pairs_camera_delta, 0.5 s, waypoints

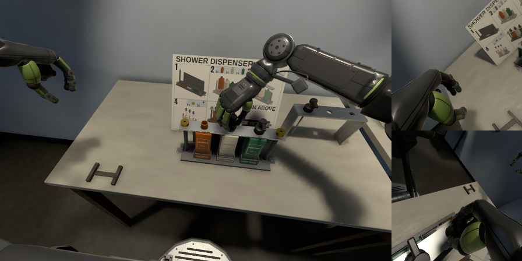R 112 -20 524, 1 65 76, -92 30 -24, 23, tips 15 27 124, 22 66 126, 3 65 125, -13 58 121, -28 61 110. L -330 -95 420, 0 64 77, -29 74 -61, 33, tips 15 -23 125, 23 -71 125, 7 -71 125, -10 -40 66, -21 -39 59. Base. Head 7 50. Camera 571, 0 -64 -77

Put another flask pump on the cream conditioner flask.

R: position x=-1 y=+1 z=+1 rotation rx=+0.8 ry=+27.5 rz=+32.4 grip=-15 thumb thumb_x=+1 thumb_y=+22 thumb_z=-7 index index_x=-1 index_y=-13 index_z=-4 middle middle_x=+1 middle_y=-9 middle_z=-3 ring ring_x=+0 ring_y=+0 ring_z=+0 little little_x=+0 little_y=+0 little_z=+0 | L: position x=+1 y=+0 z=-1 grip=+1 thumb thumb_x=+0 thumb_y=+0 thumb_z=+0 ring ring_x=+0 ring_y=+0 ring_z=+0 little little_x=+0 little_y=+0 little_z=-1 | base forward=+0 left=+0 turn_left=+0.0
